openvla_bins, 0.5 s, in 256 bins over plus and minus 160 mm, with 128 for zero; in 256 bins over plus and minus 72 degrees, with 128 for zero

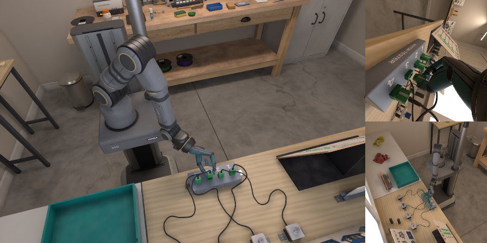R 101 192 776, 24 96 -16, 97 -23 9, 7, tips 15 26 104, 15 54 105, 5 38 53. Base. Camera 783, -7 -68 -73

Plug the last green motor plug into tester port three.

128 129 129 127 128 127 0 127 124 130 127 132 130 128 128 128 128 128 128
